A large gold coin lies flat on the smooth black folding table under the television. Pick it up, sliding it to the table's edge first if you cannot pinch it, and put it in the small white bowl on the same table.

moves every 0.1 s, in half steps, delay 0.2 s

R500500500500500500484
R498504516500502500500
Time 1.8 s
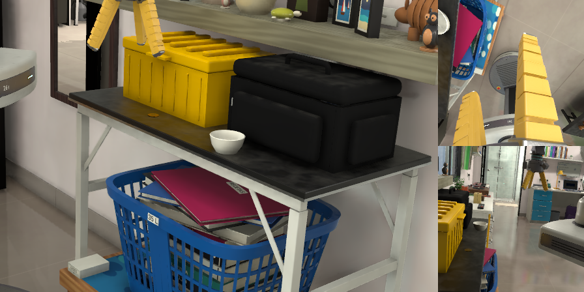C517 R464562578500600500482500402101e411469601

R495512544500506500500
R493518572500512500500
R491524592500518500500
R490528601500520500500
R490528601500522500500
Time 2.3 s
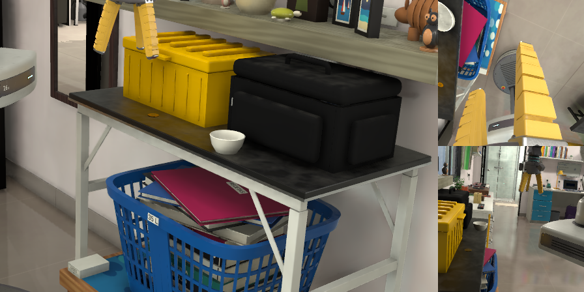C517 R463565590500600500475500403085e410468605

R490530600500524500500
R492532600500526500500
R492532600500526500500
R492534600500526500500
R492536600500528500500
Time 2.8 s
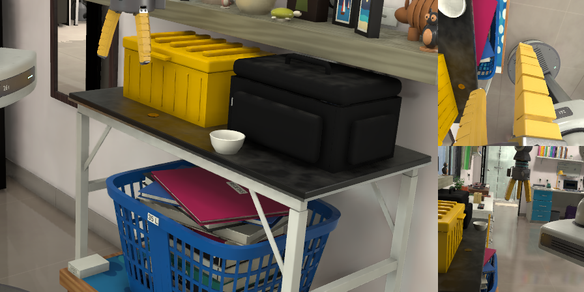C517 R460574618500600500454500411085e411467617

R492538598500528500500
R494542596500526500500
R497544594500524500500
R498548595500524500500
R499554591500522498500
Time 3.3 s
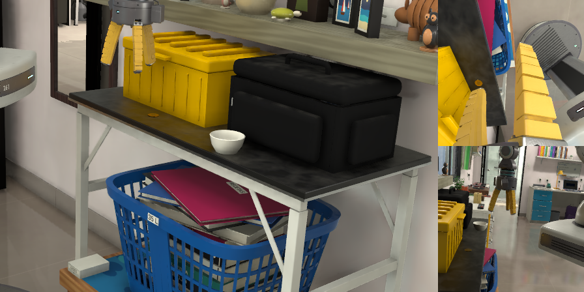C517 R458585646500600500433500426085e417471632

R502560585500518498500
R505568577500516498500
R507566559500512500500
R510558535
R508538515
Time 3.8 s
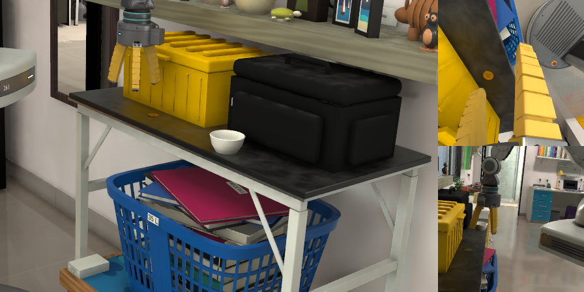C517 R458601669499600500421499439085e425483649

R503516504
hold
hold
hold
hold
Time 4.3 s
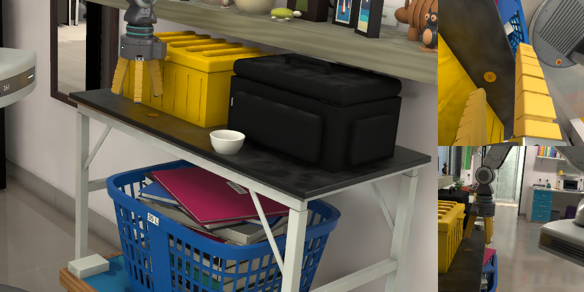C517 R459608673500600500420499440085e429491654

hold
R500498496
hold
hold
R500502498
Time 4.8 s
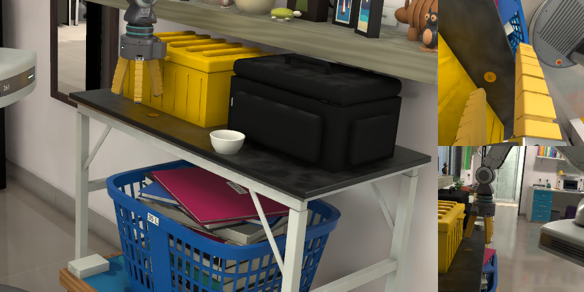C517 R459608673500600500420499440085e429490654

R500516502
R500532504
R500542504
R500542502
R500532500
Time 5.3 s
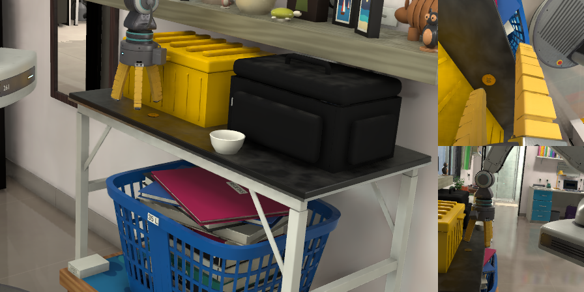C517 R459612673499600500420499440085e430493655

R498520500
R498514498
R500512498
R500508498
R498506498500502500500
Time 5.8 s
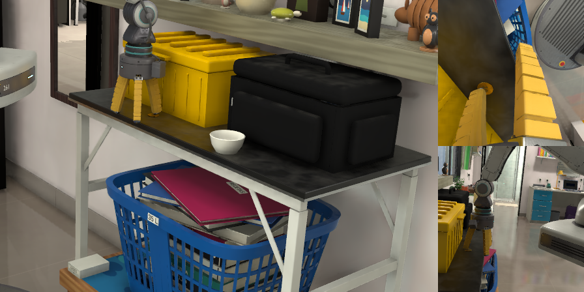C517 R459619674500600500420500440085e433499658

hold
hold
R499504490498500504460
R500502486498500504460
R500502482500500502460
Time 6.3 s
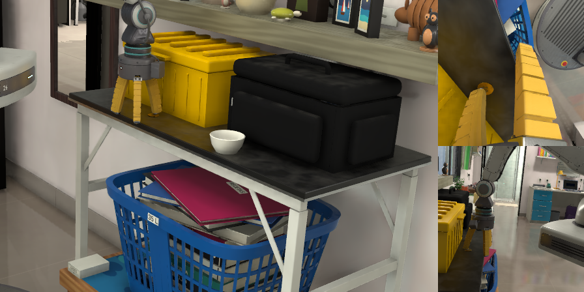C517 R459620674501600501420501440085e433499658

R500504482
R502504482
R502504482498502504460
R500504480497502506460
R502504482498500504460
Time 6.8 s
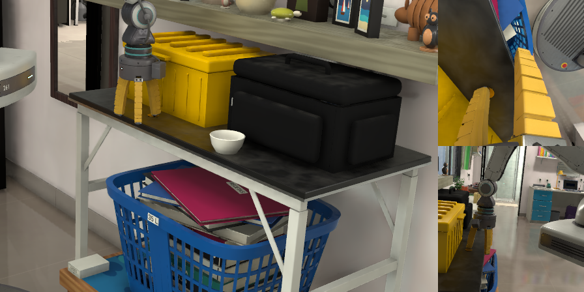C517 R460619671502600501420502440071e434498656

R506502485500500502468
R506502485
R505502489
hold
hold
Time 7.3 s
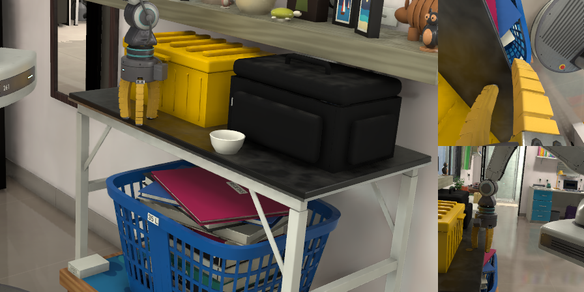C517 R461619667501600500420501440046e435498653

R500502498500500502500
hold
hold
R498500498
hold
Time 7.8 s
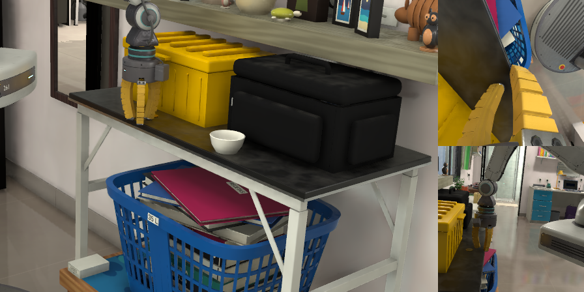C517 R461619667500600500420500440026e436499653

R498500498
R498496500500500500540
R495480505500500500540
R494464513500500500540
R489470523500500500540
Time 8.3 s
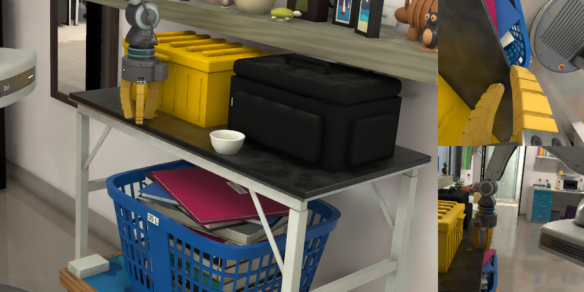C517 R461619667500600500420500441027e436498653

R486486529500500500540
R492494519500500500537
hold
hold
hold
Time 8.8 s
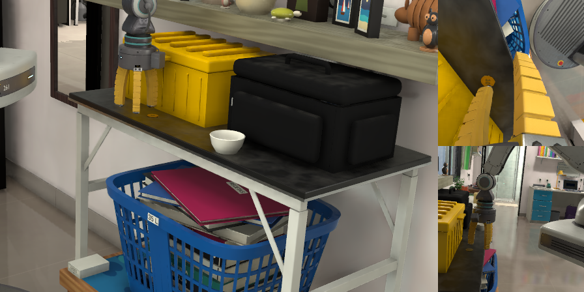C517 R458613673500600500420500441068e431494655

hold
hold
R500514498
R500528498
R500526500
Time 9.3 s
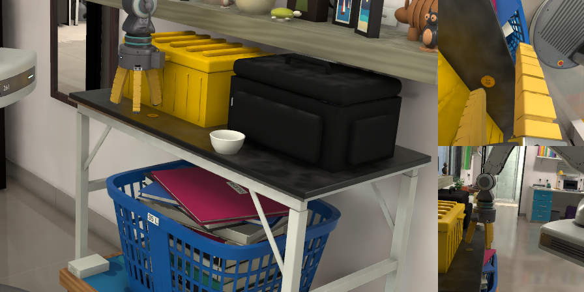C517 R458614672500600500420500441085e431494655

R500518500
R500514498
R500512498
hold
hold
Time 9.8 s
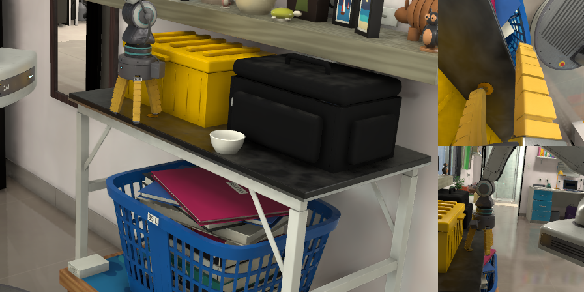C517 R459619673500600500420500440085e434499657

R499504494500498502460
R497502490500498502460
R500502486500500502460
R500502486
R500504486498502504460
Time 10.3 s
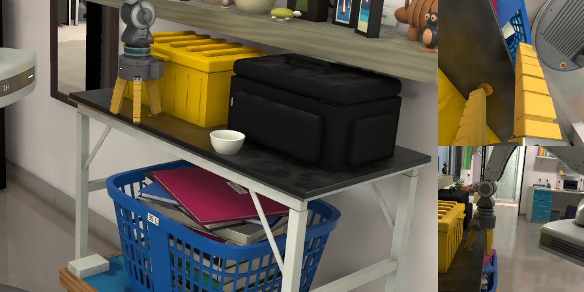C517 R459619672501600501420501440084e434498657

R499506488498502504460
R500506486498500504460
R498506486498500504468
R501502488
R503500488
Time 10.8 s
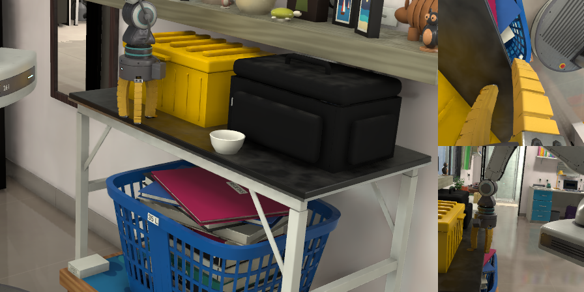C517 R460619669501600500420501440043e434498655

hold
hold
hold
R500500498
R500496500500500500540
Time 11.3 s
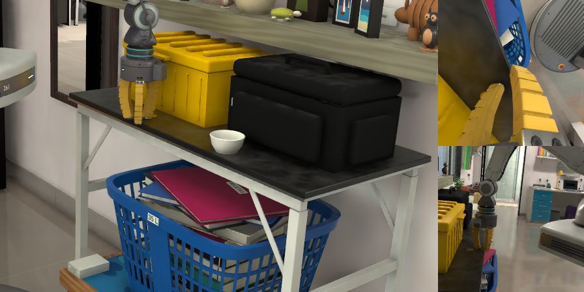C517 R460619668500600500420500440026e435498654

R498480504500500500540
R495466509500500500540
R490470517500500500540
R487484521500500500540
R492494513500500500537
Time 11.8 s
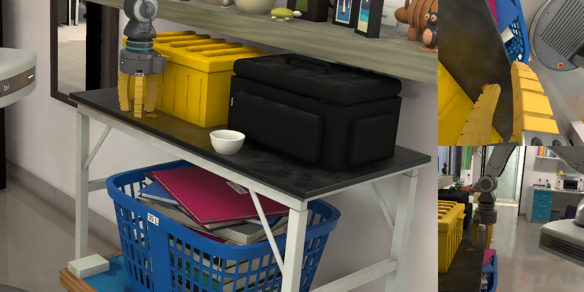C517 R459615669500600500420500440043e433495654

hold
hold
hold
hold
hold
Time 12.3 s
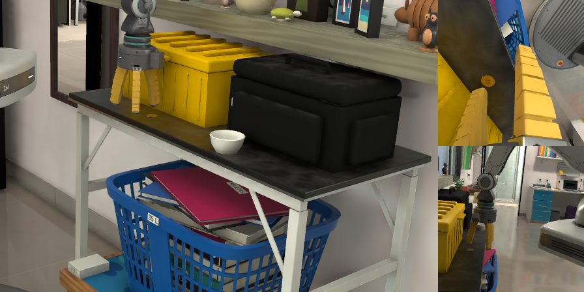C517 R458613672500600500420500440085e431494655

R500514498
R500526498
R500526498
R500518498
R500514498
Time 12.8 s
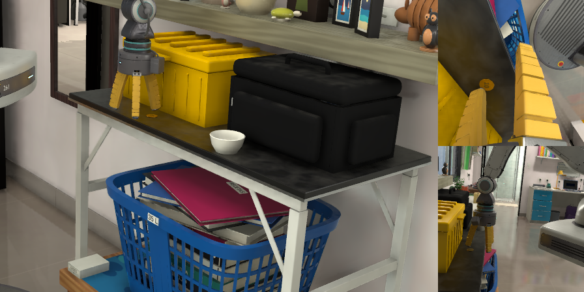C517 R458617672500600500420500440085e432496656

R500512498
hold
hold
R499504494500500502460
R499502490500500502460
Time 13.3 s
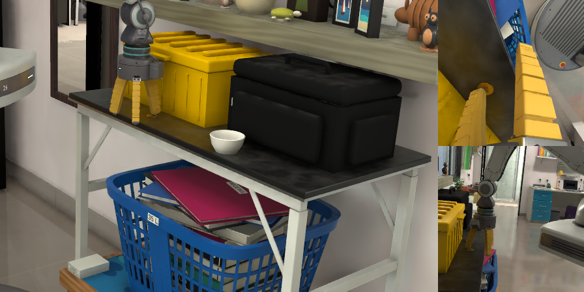C517 R458620672501600500420501440085e434498657

R501502488500500502460
R501502488500500504460
R501504488498502504460
R499506488498502504460
R499506488498500504462
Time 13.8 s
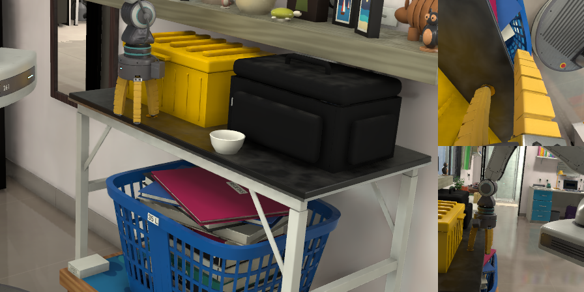C517 R459619670501600501420502440067e434498656

R499506488
R503502490
R503500488
hold
hold
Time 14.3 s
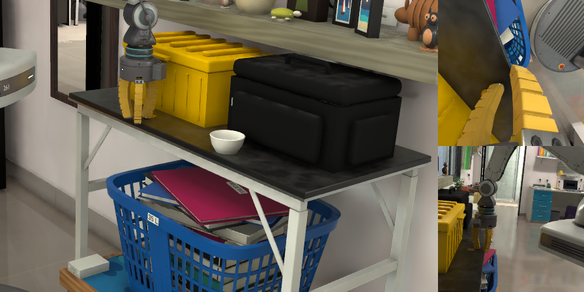C517 R460619668500600500420500440026e435498654

hold
hold
hold
hold
R500500500
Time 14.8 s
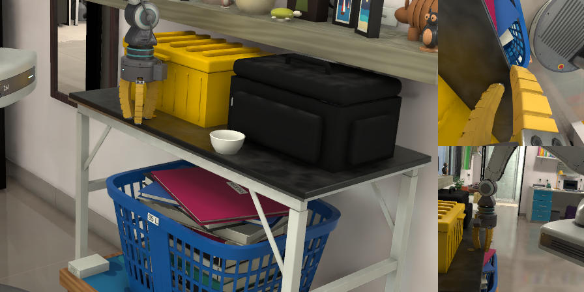C517 R460619668500600500420500440025e435498654

hold
hold
hold
R496480503500500500540
R493464507500500500540
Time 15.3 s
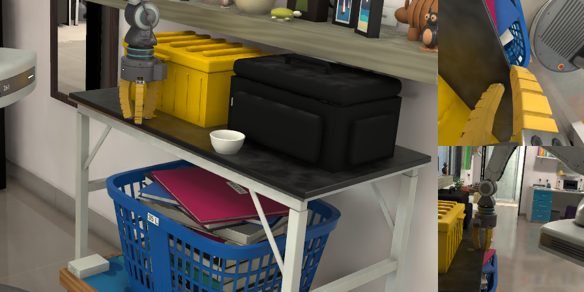C517 R460619668500600500420500440025e435498654

R488470515500500500540
R484484518500500500540
R491494511500500500540
R498498502500500500540
R500500498500500500540
